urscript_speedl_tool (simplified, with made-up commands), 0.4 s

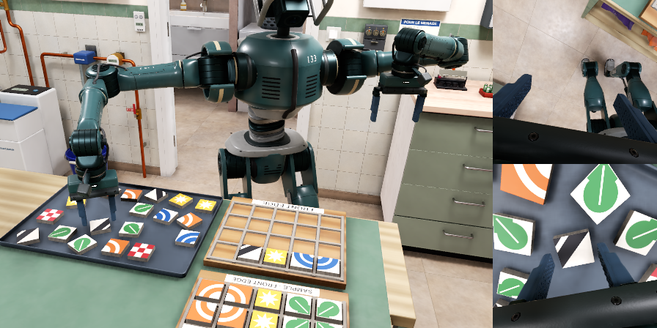R -354 603 853, -1 100 1, -93 0 -36, 58. L 428 396 1079, 0 100 0, -100 0 -5, 110. Base. Camera 640, 1 46 89, 100 -3 0

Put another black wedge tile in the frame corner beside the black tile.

right: speedl(in_tool([0.000, 0.000, 0.037, 0.00, 0.00, 0.00]), a=5)
right: rq_move(121)
left: speedl(in_tool([0.000, 0.000, 0.000, 0.00, 0.00, 0.00]), a=5)
left: rq_move(0)
set_base([0.000, 0.000, 0.000])
